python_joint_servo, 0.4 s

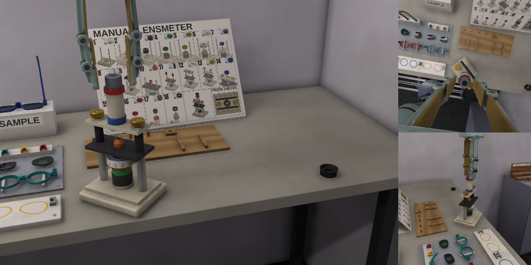R joints -27 27 110 0 43 142, 647 310 276, 0 0 -100, 91 -42 0, 58. Torso joints 203. Base. Camera 194 -435 547, 61 67 -42, 74 -67 -1
arm.servo_j([-0.467, 0.474, 1.919, -0.005, 0.746, 2.477])
arm.gripper.move(0.058)
torso.move(0.203)
base.move(0.000, 0.000, 0.000)

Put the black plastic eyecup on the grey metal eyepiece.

arm.servo_j([-0.414, 0.463, 1.835, -0.004, 0.841, 2.423])
